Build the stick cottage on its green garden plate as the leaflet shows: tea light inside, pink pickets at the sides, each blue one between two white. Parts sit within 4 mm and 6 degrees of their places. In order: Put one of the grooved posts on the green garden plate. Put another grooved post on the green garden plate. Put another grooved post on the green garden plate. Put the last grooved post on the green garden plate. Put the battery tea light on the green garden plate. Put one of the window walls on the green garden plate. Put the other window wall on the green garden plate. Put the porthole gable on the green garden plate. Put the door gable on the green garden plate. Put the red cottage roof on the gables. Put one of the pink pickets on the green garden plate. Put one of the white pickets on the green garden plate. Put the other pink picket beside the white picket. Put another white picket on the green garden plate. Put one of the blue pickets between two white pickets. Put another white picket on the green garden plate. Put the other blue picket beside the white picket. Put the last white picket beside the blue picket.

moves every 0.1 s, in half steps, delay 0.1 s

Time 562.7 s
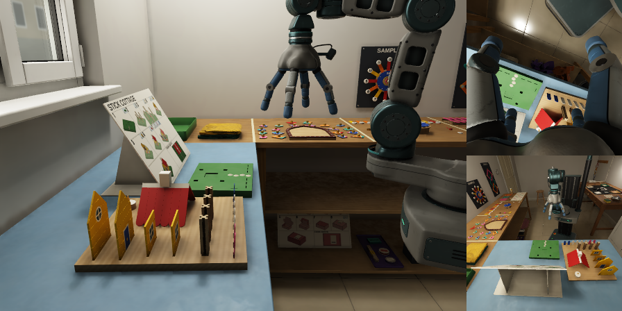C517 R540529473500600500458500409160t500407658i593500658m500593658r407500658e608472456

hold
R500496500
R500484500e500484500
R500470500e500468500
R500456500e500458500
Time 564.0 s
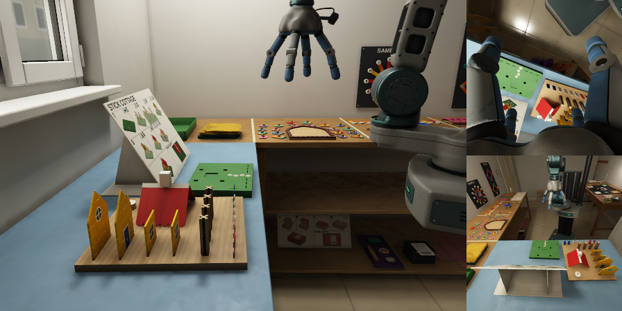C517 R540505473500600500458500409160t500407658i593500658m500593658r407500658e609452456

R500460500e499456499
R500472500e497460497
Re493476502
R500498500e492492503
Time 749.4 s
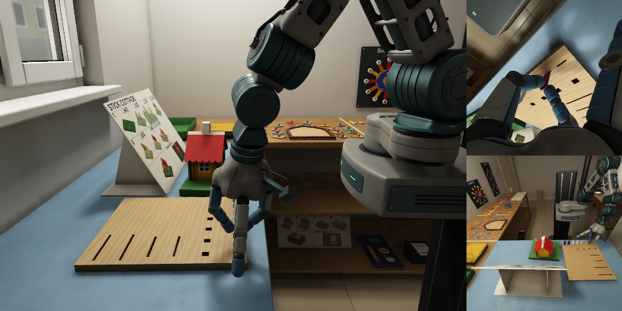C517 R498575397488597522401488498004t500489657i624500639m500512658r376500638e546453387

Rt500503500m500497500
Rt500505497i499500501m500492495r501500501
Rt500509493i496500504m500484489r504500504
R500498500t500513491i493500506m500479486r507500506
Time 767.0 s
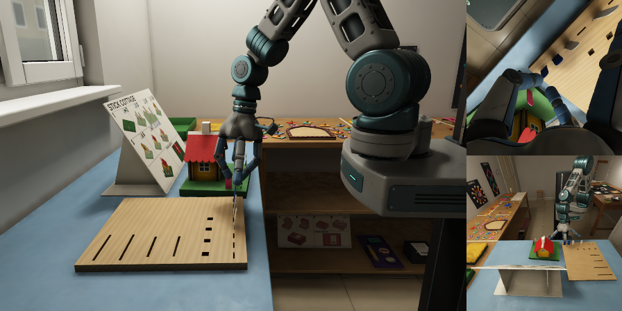C517 R498569453485598489401485499012t500484658i624500638m500516657r376500638e543451428

R499502499497500500500
hold
hold
R503510500500500506500
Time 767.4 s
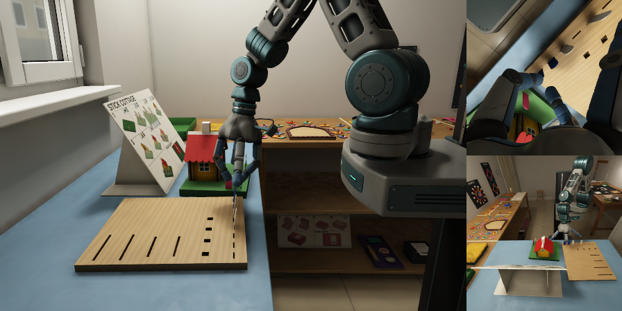C517 R497569451485598488401485499012t500484658i624500638m500516657r376500638e542451429

R507520498499500510500
R506526500
R501526501500500503500
R500518500
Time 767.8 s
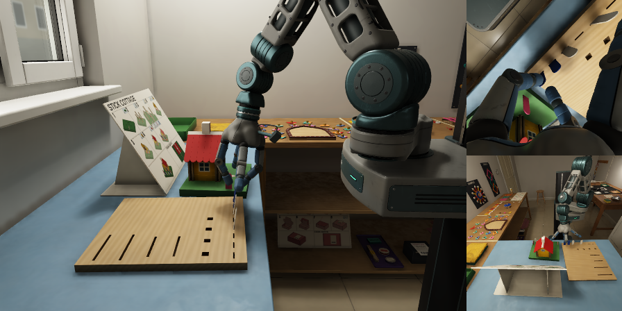C517 R498573451481597487402480499013t500484658i624500638m500516657r376500638e542452431

hold
R501500501
Rt500505500m500495500
hold
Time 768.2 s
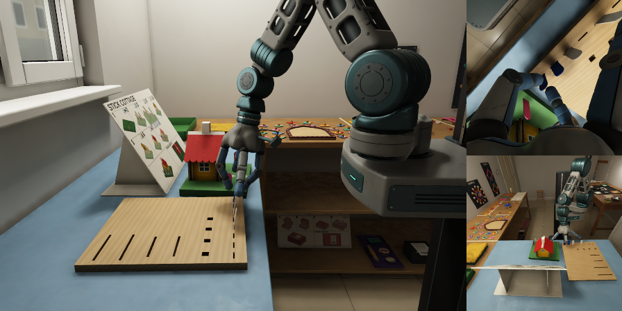C517 R498575451480597487402480499013t500484658i624500638m500516657r376500638e541453432

Rt500505500m500495500
Rt500505500m500495500
Rt500505500m500495500
Rt500503500m500497500
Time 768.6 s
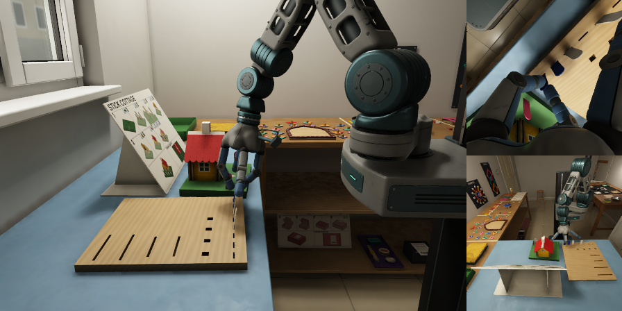C517 R498575451480597487402480499001t500490658i624500638m500511658r376500638e541453432

Rt500505497i499500501m500492495r501500501
Rt500510493i495500504m500484489r504500504
R500498500t500513491i493500506m500479486r507500506
R499486499i493500506r507500506
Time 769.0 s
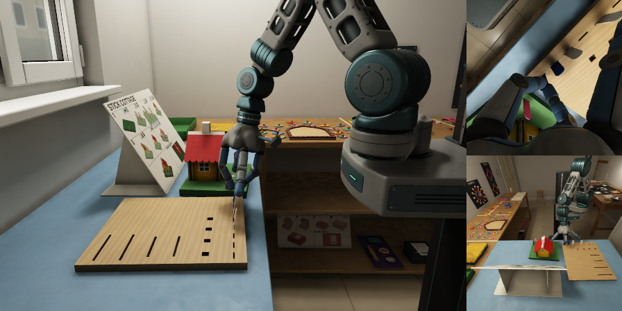C517 R498575451480597487402480499000t500493657i623500639m500508657r377500639e541453432

R500470500i493500505r507500506
R510458519500502500500i493500505r507500505
R521454543500504497500i493500505r507500505
R531462570500504494500i493500505r506500504
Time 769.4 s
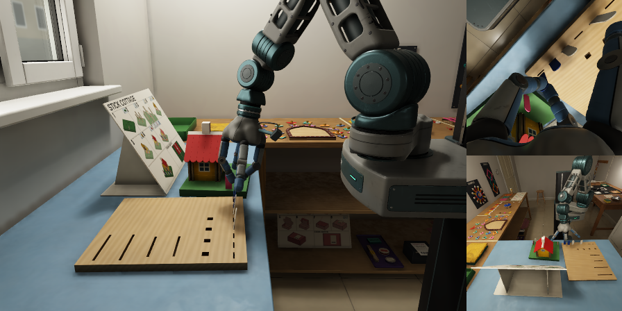C517 R498571452480597488402480499000t500493656i615500645m500508657r384500645e544450430

R538476587500504494500i493500505r507500505
R539486598500504494500i493500504r507500504
R536492601501506493500
R529498603501506493500i496500502r501500500
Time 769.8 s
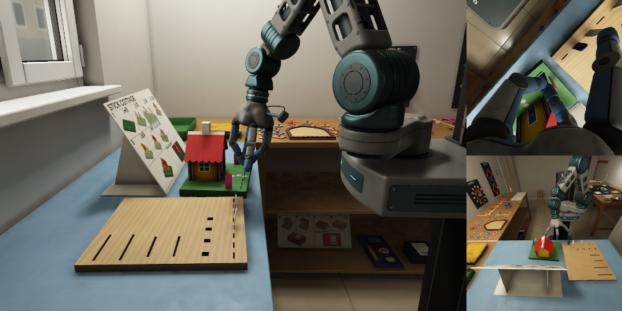C517 R506563470483598488401484503000t500493656i606500652m500508657r393500652e546449436

R523502603499506492500t500512493i495500502r503500501
R516508605499506492500i495500503r505500502e483530568
R508516603501506493500
R491522591501506496500i497500502r505500503
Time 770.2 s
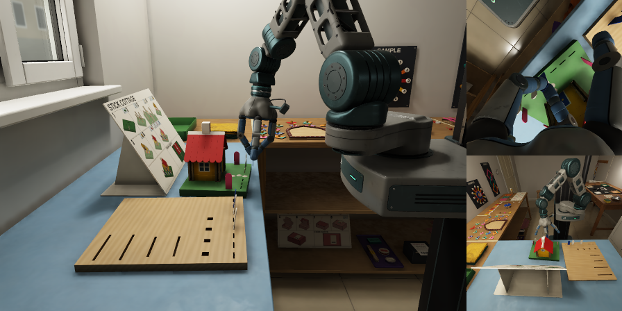C517 R512564492489599488401489507000t500493656i601500654m500508657r398500653e543454450

R473524575501504496500
R469522547i500500499
R473514521500502500500
R485506508501502501500
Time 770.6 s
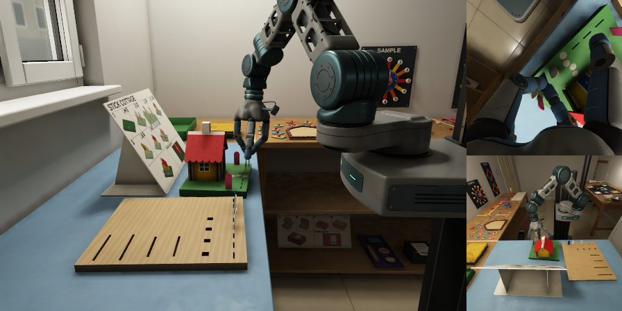C517 R508569508492599488401493510000t500493656i598500656m500508657r402500656e537461463

R495502503i499500500r500500499
hold
hold
hold
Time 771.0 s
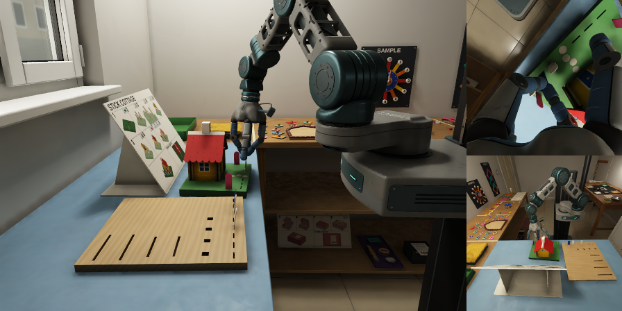C517 R506569510491599489401492511000t500493656i598500655m500508657r403500656e536462464

R500502500
R500506500
R500510500
R500510500
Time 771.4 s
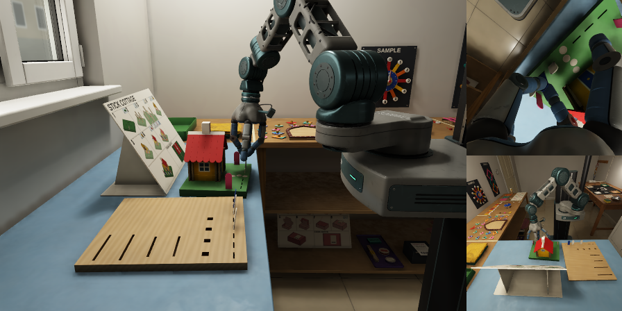C517 R506570510491599489401492511000t500493656i598500655m500508657r402500655e536462464

R500510500
R500512500
R500512500
R500512500
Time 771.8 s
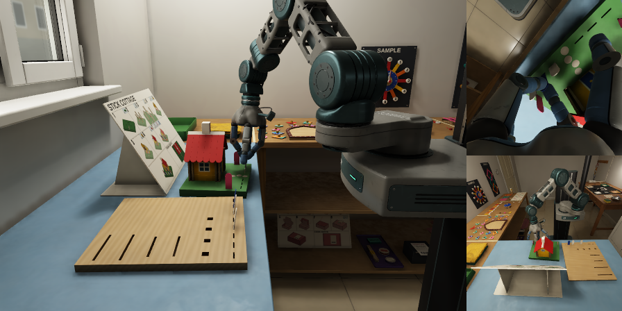C517 R506573510491599489401492511000t500493656i598500655m500508657r402500655e536463465

R500512500
R500508500
R500500500
hold
hold
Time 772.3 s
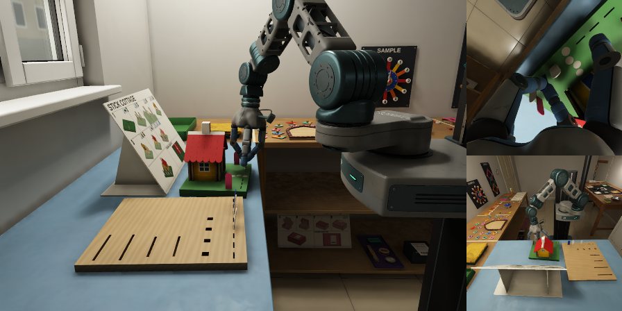C517 R506574510491599489401492511000t500493656i598500655m500508657r402500655e535464466

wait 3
Rt500509495m500483490
Rt500504498m500494496
Rt500499500m500501500
Rt500497500m500503500
Rt500496500m500503500
hold
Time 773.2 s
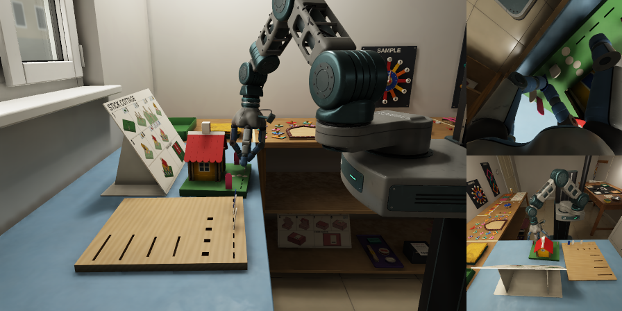C517 R506574510491599489401492511001t500491657i598500655m500510657r402500655e535464466

Rt500498500i506500497m500502500r494500497
Rt500498500i513500493m500502500r487500493
R500498500t500498501i520500488r480500488
R500486500
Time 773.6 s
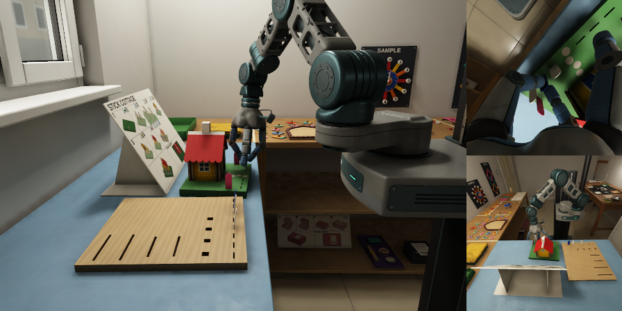C517 R506574510491599489401492511006t500488657i605500652m500513657r395500651e535464466

R500474500i511500492m500501501r489500492
R502460486501500501500i509500493r491500493
R506454466503500503500t500498500m500503501
R511454440507498504500i505500496m500502500r495500496
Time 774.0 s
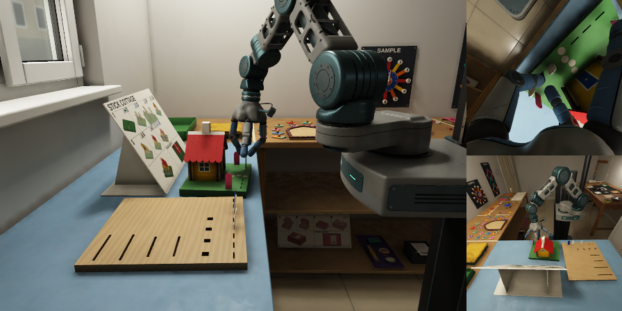C517 R507568508490599490401491511008t500486658i621500641m500514658r379500641e536461463

R512462417510498504500t500498500
R504474402509498502500
R494486396509498502500
R482496396510498501500
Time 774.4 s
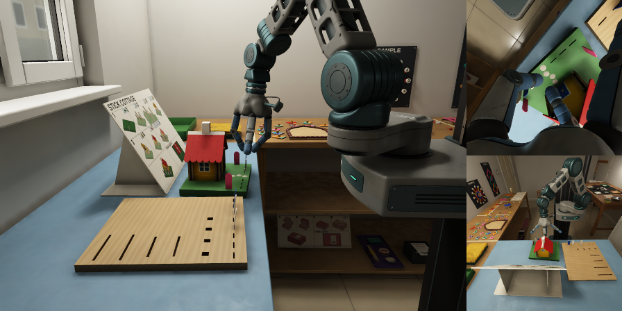C517 R508561490488599497401488509012t500484658i624500638m500516657r376500638e542452445

R478504395510498501500
R479508394510498501500
R484510395510498504500
R485510393510496504500
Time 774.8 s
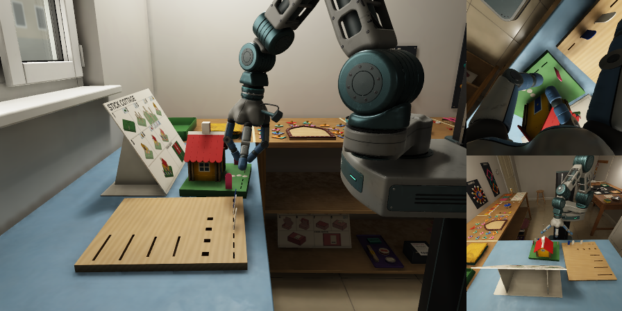C517 R503562467486599505401486506012t500484658i624500638m500516657r376500638e546448428

R487512395510496504500
R488512396510498504500
R491514396510498504500e524506443
R492514394511498502500
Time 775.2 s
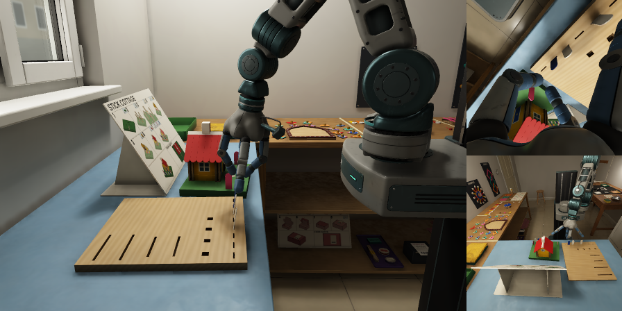C517 R500564445484598512402483504012t500484658i624500638m500516657r376500638e551446414

R492514394510498504500
R490516400510498504500
R493518408509498502500
R496512432506498502500
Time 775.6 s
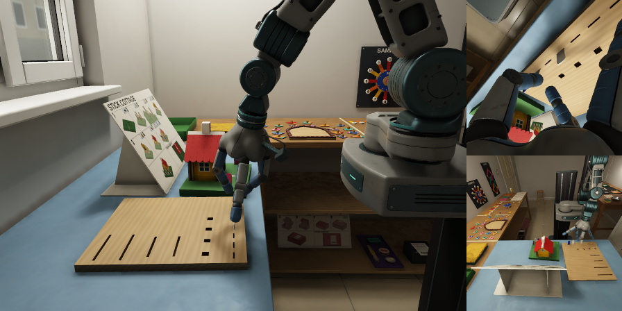C517 R498567426481596519402481501012t500484658i624500638m500516657r376500638e553448402

R497508458504498501500
R499504480
hold
hold
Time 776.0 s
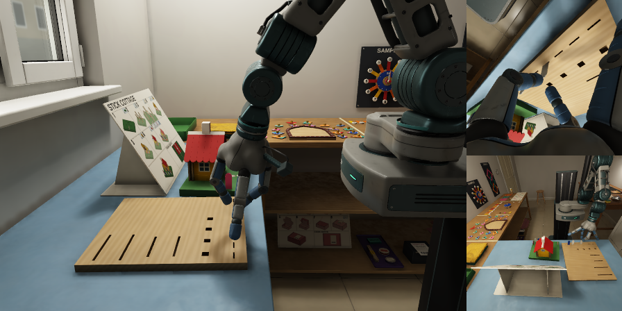C517 R497569415480595523402480499012t500484658i624500638m500516657r376500638e553449396

R499500501
R500502500499500501500
R503510500500500506500
R506520500501498511500
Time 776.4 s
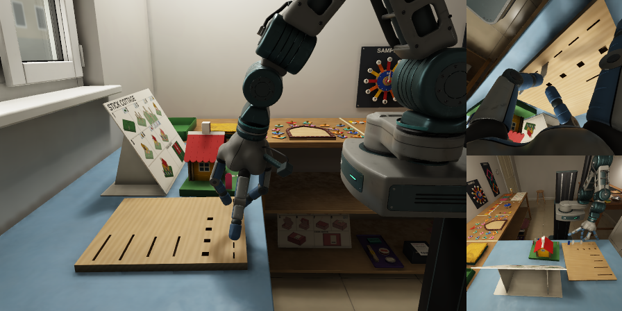C517 R497569415479595522402479499012t500484658i624500638m500516657r376500638e553449396

R506526500
R503528500
R499520501
hold
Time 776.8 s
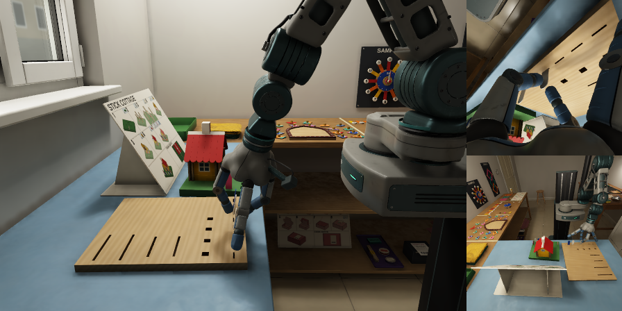C517 R498574415475594522403475498012t500484658i624500638m500516657r376500638e551451396

hold
Rt500505500m500495500
hold
Rt500506500m500495500
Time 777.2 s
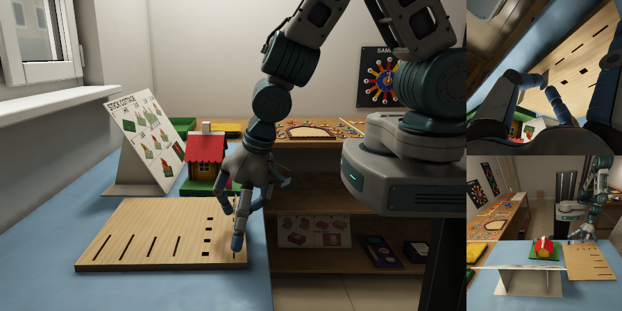C517 R498575415475594522403475498011t500485658i624500638m500515658r376500638e550451396

Rt500506500m500495500
R500498500t500505500m500495500
R499488499t500502499m500497499
R500474500t500507495i498500502m500489493r502500502
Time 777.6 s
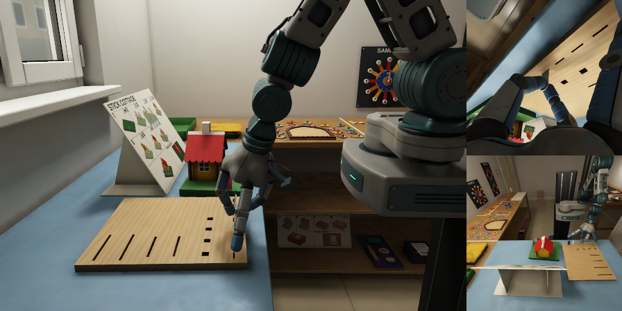C517 R498575415475594522403475498000t500492658i624500638m500510658r376500638e550451396

R501450511t500512492i494500505m500481488r506500505
R503430530500502500500t500513491i493500506m500480486r507500506
R505428555500504497500t500513492i493500506m500480487r507500506
R506438578501504496500i493500505r507500505
